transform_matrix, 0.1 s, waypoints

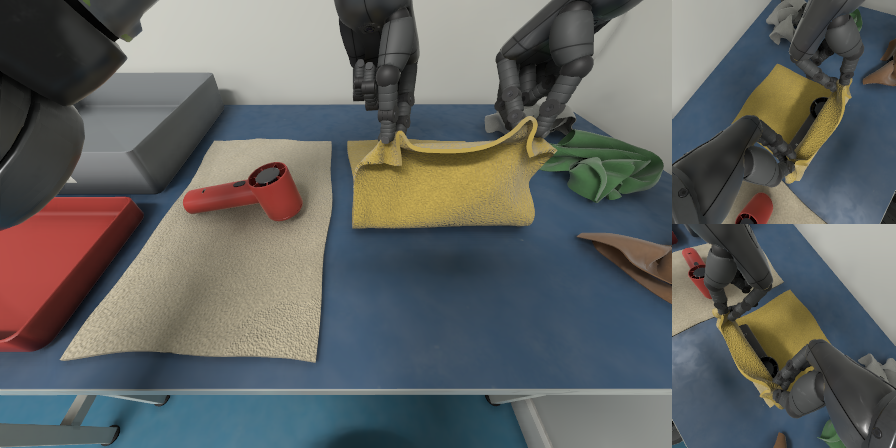R 594 -215 908, -53 0 -85, 77 42 -48, 1, tips 14 30 124, 23 45 124, 7 46 125, -10 43 56, -22 42 51. L 591 -63 904, -53 0 -85, -76 45 47, 0, tips 15 -37 124, 25 -49 125, 7 -50 127, -10 -43 56, -22 -42 51. Base. Head 0 20. Camera 331 -1 1037, 66 0 -75, 0 -100 0
right matrix: -0.359 0.771 -0.526 0.594 0.907 0.421 -0.001 -0.215 0.221 -0.478 -0.850 0.908; gripper: 0.001; thumb: 0.014 0.030 0.124; index: 0.023 0.045 0.124; middle: 0.007 0.046 0.125; ring: -0.010 0.043 0.056; little: -0.022 0.042 0.051
left matrix: -0.381 -0.758 -0.530 0.591 -0.893 0.450 -0.001 -0.063 0.239 0.473 -0.848 0.904; gripper: 0.000; thumb: 0.015 -0.037 0.124; index: 0.025 -0.049 0.125; middle: 0.007 -0.050 0.127; ring: -0.010 -0.043 0.056; little: -0.022 -0.042 0.051
base: 0.000 0.000 0.000
head: 0.001 0.348

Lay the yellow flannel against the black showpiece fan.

right matrix: -0.350 0.753 -0.558 0.612 0.909 0.417 -0.007 -0.215 0.228 -0.509 -0.830 0.904; gripper: 0.000; thumb: 0.019 0.065 0.108; index: 0.018 0.031 0.116; middle: 0.004 0.031 0.115; ring: -0.011 0.043 0.056; little: -0.021 0.040 0.052
left matrix: -0.358 -0.749 -0.557 0.608 -0.903 0.430 0.002 -0.064 0.238 0.504 -0.830 0.899; thumb: 0.020 -0.072 0.107; index: 0.018 -0.032 0.116; middle: 0.004 -0.030 0.115; ring: -0.011 -0.042 0.056; little: -0.021 -0.041 0.051
head: -0.009 0.348
